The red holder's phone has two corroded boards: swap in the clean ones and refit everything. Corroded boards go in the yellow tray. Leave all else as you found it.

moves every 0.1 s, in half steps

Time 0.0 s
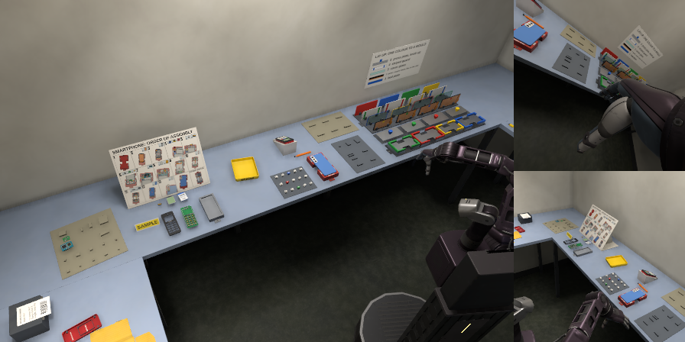C546 R692799549500600500491500600081t513490603i518589604m503590605r489590602l476588586e755757494

R497500499
Rm500499500
Ri498500500m500484499r500491501l500498501
Ri496500500m500463488r500464495l502480506
Ri496500500m501452468r502446473l505455497
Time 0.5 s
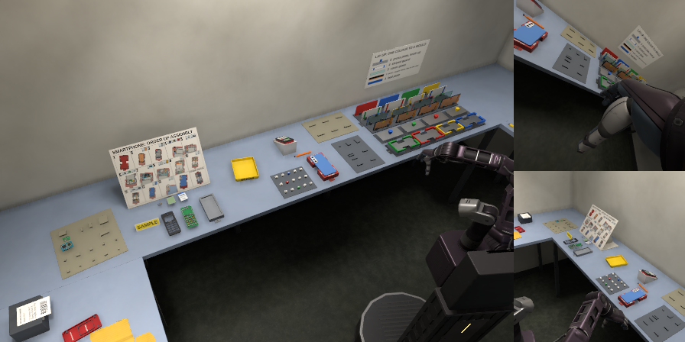C546 R692799549500600500491500600074t513490603i515589604m503563600r489567602l477576590e755757494

Ri497500500m502463463r502456456l506448474
Rm502483472r502478462l504466460
hold
Rm500499494r500500495l500499487
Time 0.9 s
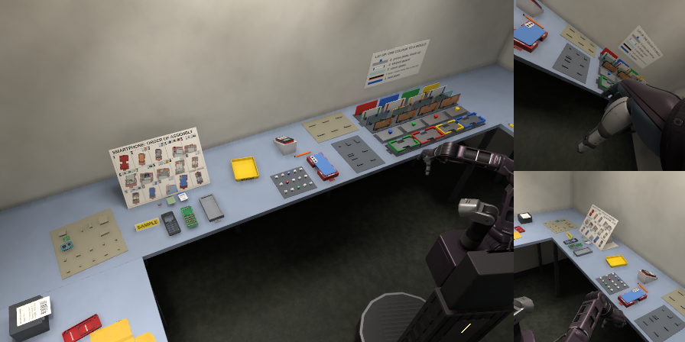C546 R692799549500600500491500600061t513489603i513589604m505536566r491533559l482533553e755757494

Rm500500496r500500498l501500498
Rr500500498l500500498
R491502495496502506500l501500498
R481506490491504514500r500500498
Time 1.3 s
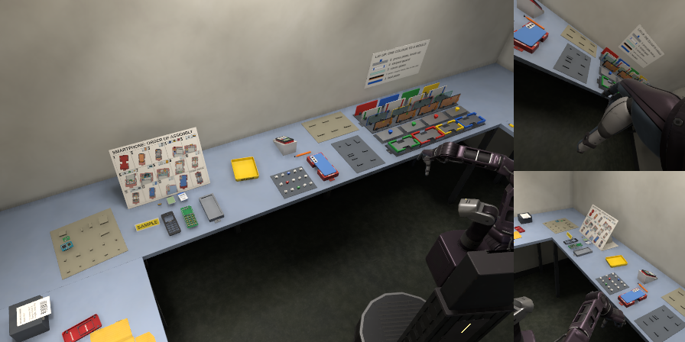C546 R691799549497600498492502600061t513489603i513589604m505537563r491533557l482532551e755757494

R469510482482508526500l500500499e505504507
R458512476474512538500e506506509
R446512467465516548500e508510514
R436506463458522557500r500501499e510514520
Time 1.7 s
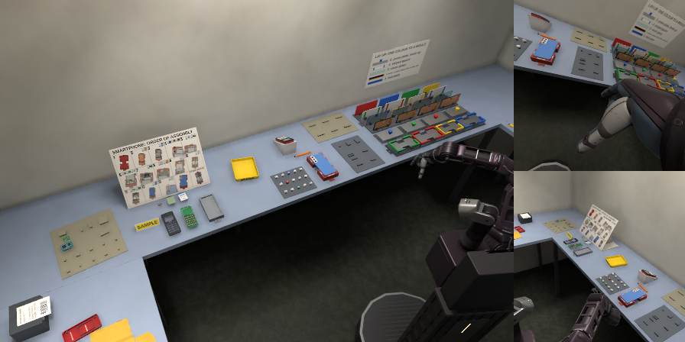C546 R682801543470593481498520598061t513489603i513589604m505537563r491533556l482532550e756758496

R427496458448528564500e511514522
R420482456435536571500e512516525
R422466460424542575500e513520527
R425450469412548578500e515524528
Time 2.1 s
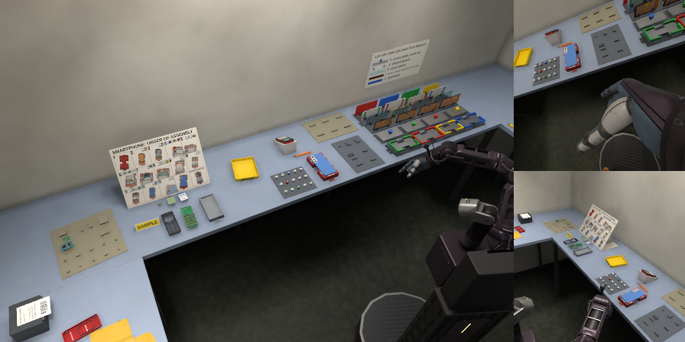C546 R665796534425553460502562579061t513489603i513589604m505537563r492534556l482532550e758761500

R432434481400554578500e518526529
R444420499387560579500e519528531
R459414521375564575500e518528529
R475414546365566573500e517528528
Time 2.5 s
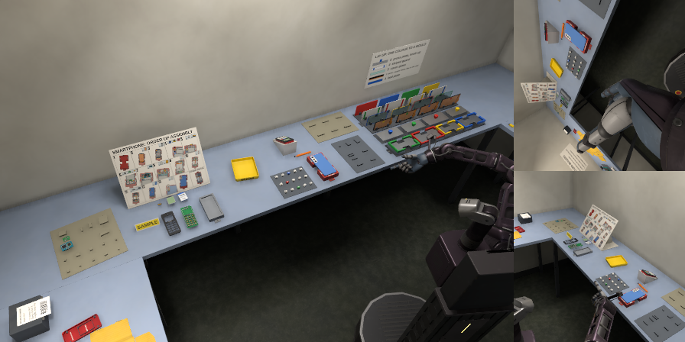C546 R654778536403481486479597514061t513489603i513589604m505537563r492534556l482532550e761766506

R490420573358566571500e513524523
R506436592353568569500
R520456606346572567500
R535480611345574565500
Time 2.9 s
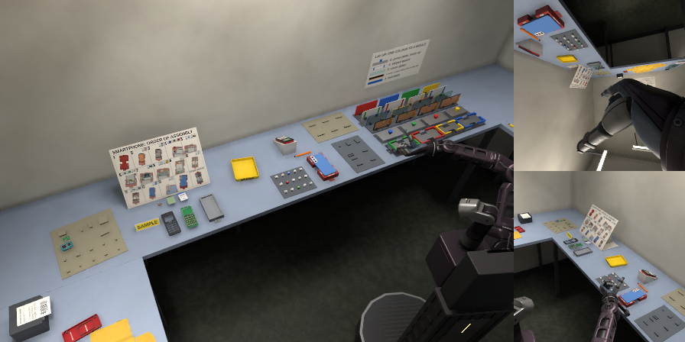C546 R657766557430466563431553451061t513489603i513589604m505537563r492534556l482532550e762770509

R546504606347578565500
R556526592353580564500
R564544574359584567500
R567558551369586565500e489488489
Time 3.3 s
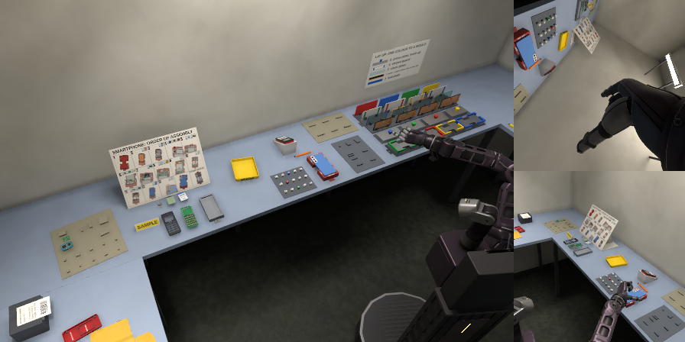C546 R670774576478531592404475486061t513489603i513589604m505537563r492534556l482532550e760767507

R570564530377586564500e488486485
R568564508390586559500e487484484
R561562491402584552500e488486485
R557556480413580547500e490486487
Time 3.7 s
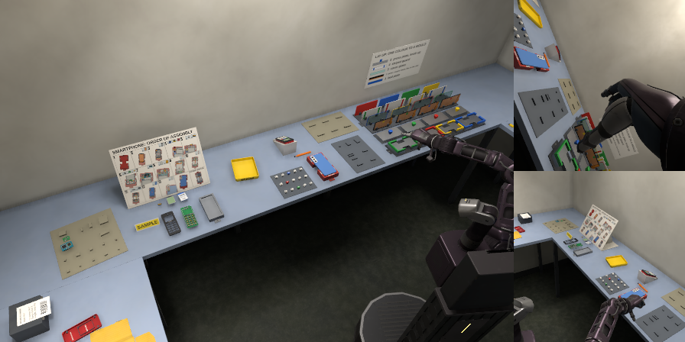C546 R684789576498585552434460563061t513489603i513589604m505537563r492534556l482532550e758765505

R549548472424572541500e492490490
R541540467433566533500e494492491
R530532467444556526500e493494494
R522524470454546520500
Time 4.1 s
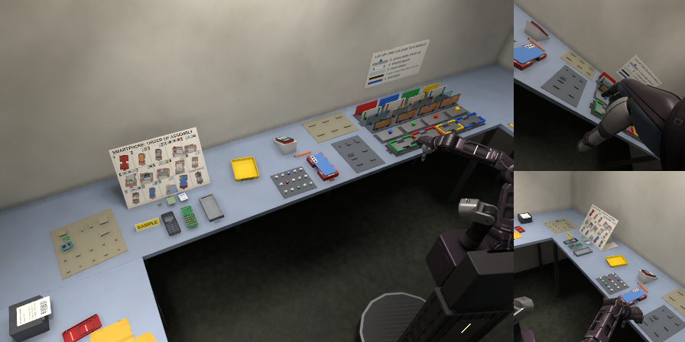C546 R692797569491599513475485596061t513489603i513589604m505537563r492534556l482532550e758763503

R516518474465536514500
R511510479474526510500
R503506486485514506500
R500502494494506502500
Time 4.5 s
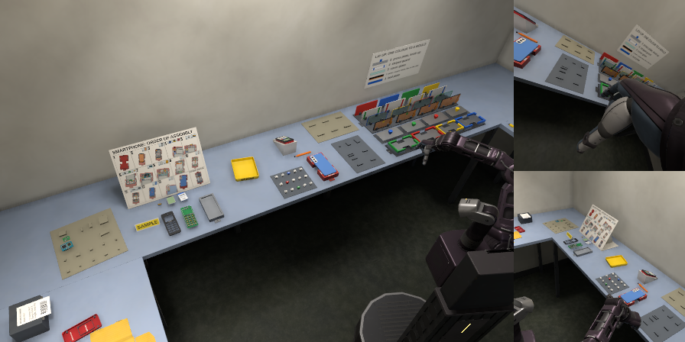C546 R694799565486599499491500600061t513489603i513589604m505537563r492534556l482532550e758763503

hold
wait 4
R497498497
hold
hold
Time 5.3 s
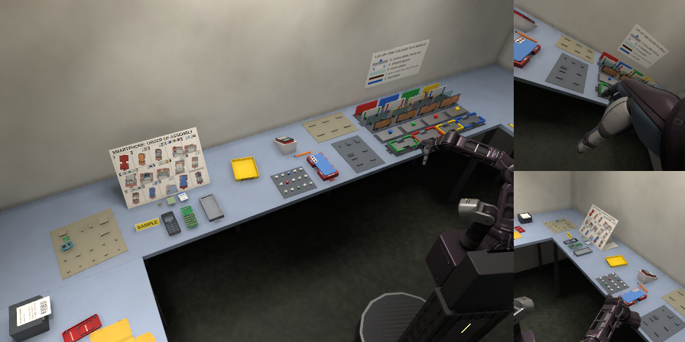C546 R694799565486599499492500600061t513489603i513589604m505537563r492534556l482532550e757763503

hold
hold
B505503504
B514509511
B524515518
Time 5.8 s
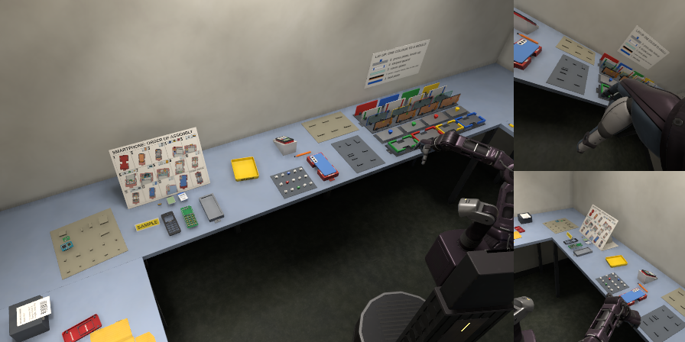C546 R691798566485599499490500600061t513489603i513589604m505537563r492534556l482532550e755763506

B533521525
B541527532
B547532537
B552535541
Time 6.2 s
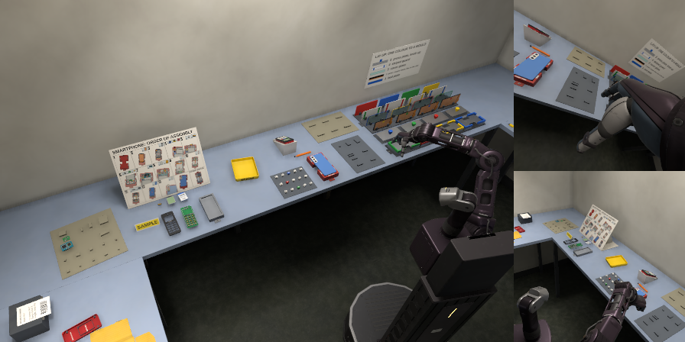C546 R667799580486599497481500598061t513489603i513589604m505537563r492534556l482532550e736763525

B554537543
B555537544
B556538544
B554536543
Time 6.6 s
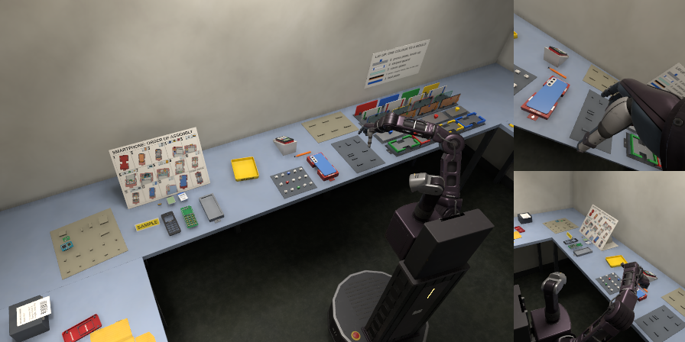C546 R630799596486599496469500595061t513489603i513589604m505537563r492534556l482532550e706763550

B549533539
B543529534
B537524529
B528518522
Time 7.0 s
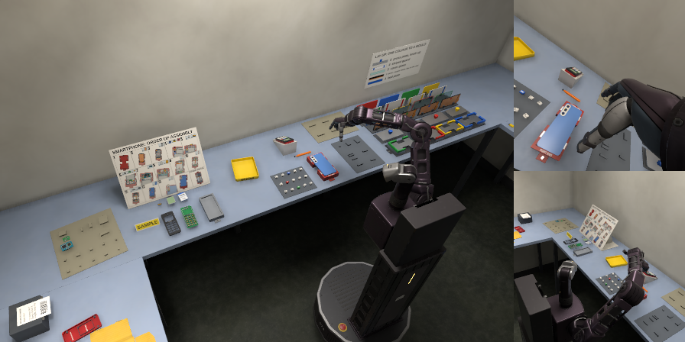C546 R598799604487599494459500591061t513489603i513589604m505537563r492534556l482532550e680763566

B520513516
B510506507
hold
hold
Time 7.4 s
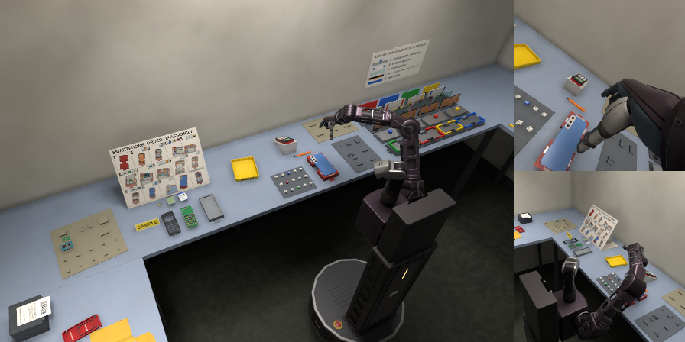C546 R590799606487599494457500590061t513489603i513589604m505537563r492534556l482532550e672763570

hold
hold
hold
hold
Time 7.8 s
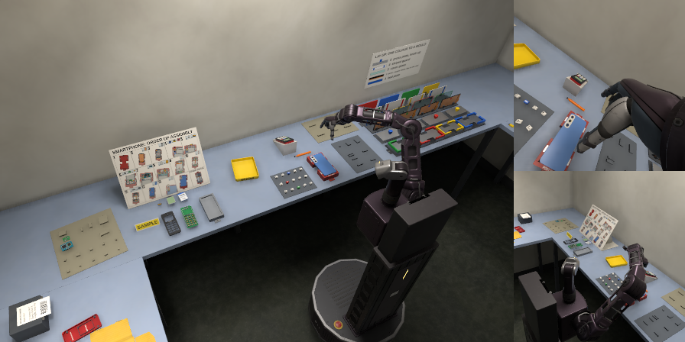C546 R590799606487599494457500590061t513489603i513589604m505537563r492534556l482532550e672763571

hold
R494502507t500507501i500493501
R488504520t500511498i500489497
R477508539t500512495i500487493
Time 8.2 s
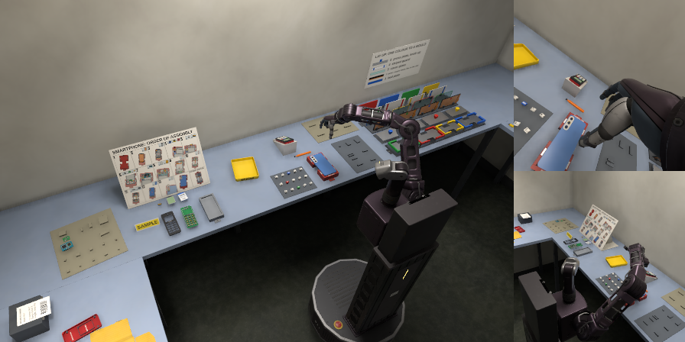C546 R589800609487599494457500590047t513498604i513579604m505537563r492534556l482532550e671764571

R467512558t500512489i500487487
R458520573t500511488i500490489
R455528578t500511492i500490494
R461540571t501511495i501490498e441546525
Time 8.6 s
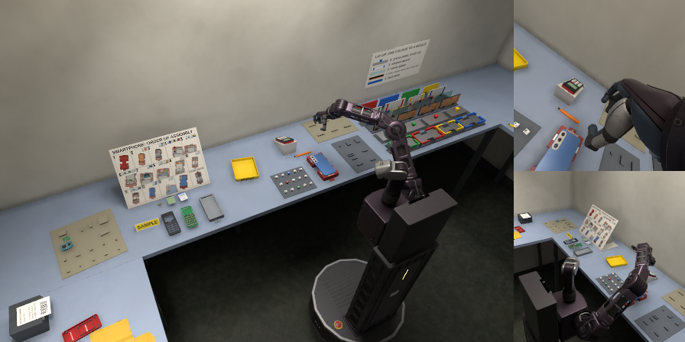C546 R581804623488599493456501590027t513512592i513565592m505537563r492534556l482532550e660772577

R468552560t501510498i501495500
R476562542t501504499i501495500
R481568529t500501500e486544529
R490572517i500498500
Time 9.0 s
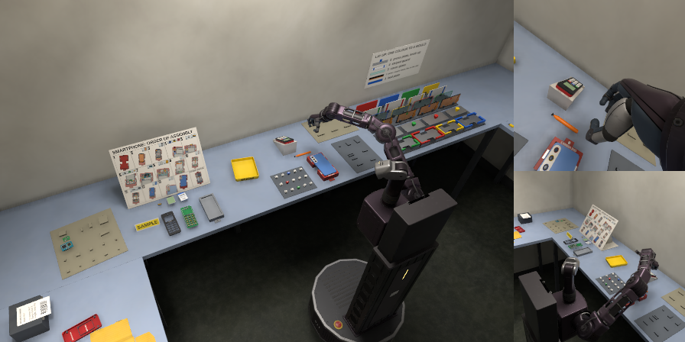C546 R576817632487599493457500590017t514518590i514559592m505537563r492534556l482532550e653781582

R494574511t500501500
R497576508502498499500i500497499
R496574506t500508498i501491497m500500498r500500498l500501498e505536524
R496572506t500501500i500501500m500500499r500500499l500501500
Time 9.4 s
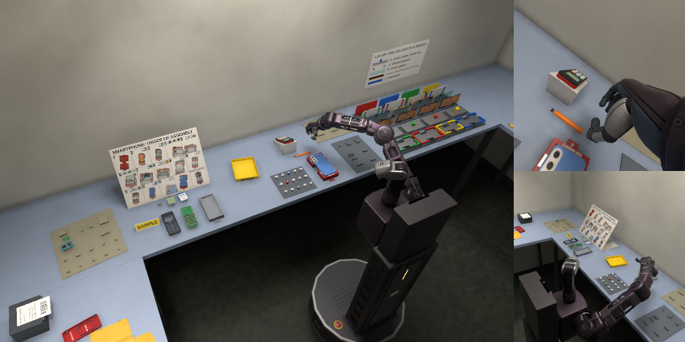C546 R576832634488599494456500590011t514522590i515554590m505537562r492534555l482533549e654787587

R495568504m500500501r500500501
R497554503i499505502m500500501r500500501e500532517
R496536501e501528514
R498516501
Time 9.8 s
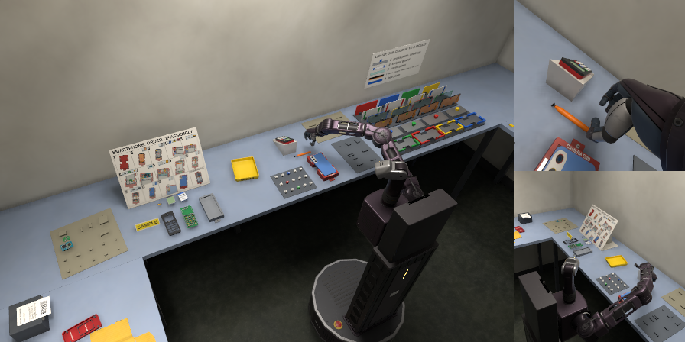C546 R575842635488599494456500590015t514520590i514559592m505537562r492534556l482533550e654794591

hold
hold
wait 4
R499506498500502500500
R499518498
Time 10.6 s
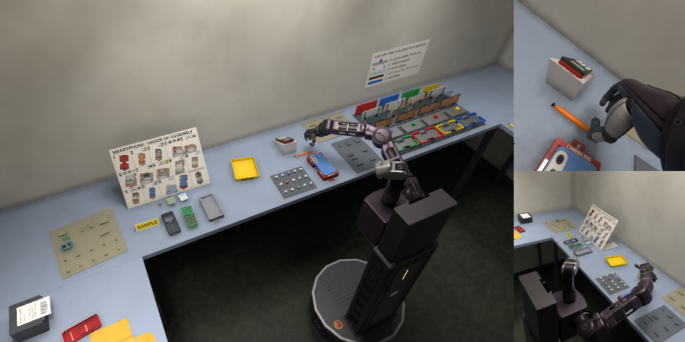C546 R575843635487599494457500590015t514520590i514559592m505537562r492534556l482533550e654794591

R499538498498504501500
R500552500499504503500
R501558502499506503500
R500554500e503536514
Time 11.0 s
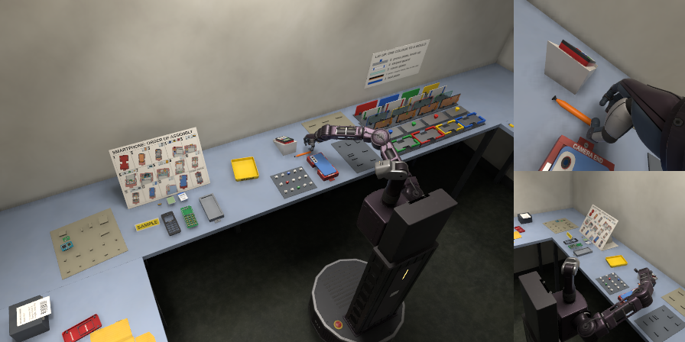C546 R575853636486599493459500591015t514520590i514559592m505537562r492534556l482533550e654798592

R499542498500504500500e502530510
R499528498e500520506
R499512498e501508502
hold
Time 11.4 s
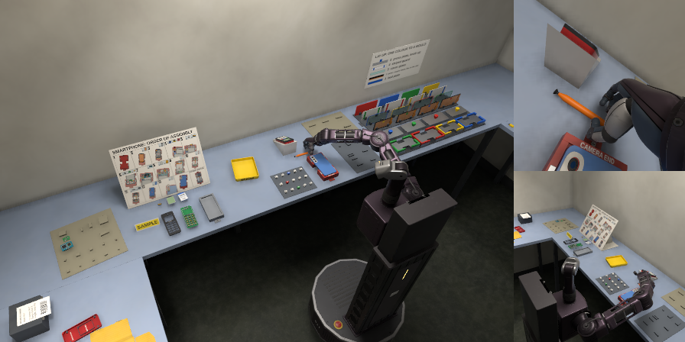C546 R575858635486599494460500592015t514520590i514559592m505537562r492534556l482533550e654803594

hold
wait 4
R499506498
R499514498501498502500
R501520497
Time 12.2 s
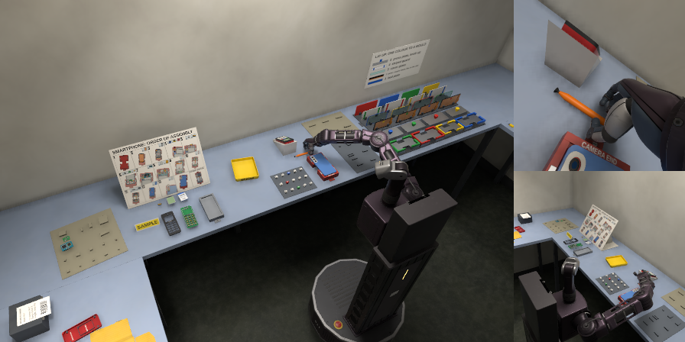C546 R575860636485599494460500592015t514520590i514559592m505537562r492534556l482533550e654803594

R502520499
R499518498
R499514498
hold
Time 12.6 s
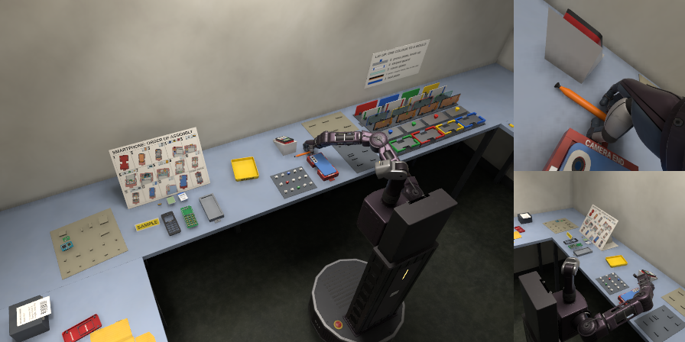C546 R575863636485599494460500591015t514520590i514559592m505537562r492534556l482533550e654805595

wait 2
R499502498
R499500498t501505500i501495500
hold
Ri501495500
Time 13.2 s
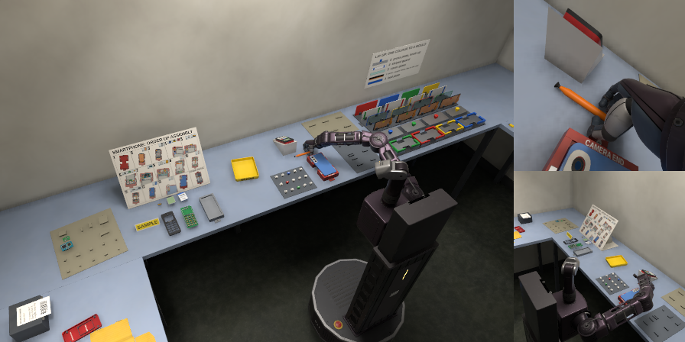C546 R575863636485599494460500591009t515524590i515554591m505537562r492534556l482533550e654805595

Ri500495500
Ri500495500
Rt499502500i500495500
Rt500503500i501495500
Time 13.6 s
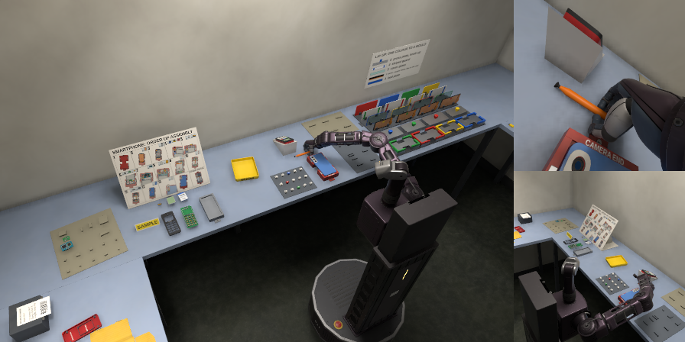C546 R575863636485599494460500591004t515526590i515549592m505536562r492534556l482533550e654805595

Rt500503500i501495500
Rt500499500i500499500
Rt500502499i500498498m500500499r500500499l501500499
Rt500504498i500496497m500500497r500500497l501500498
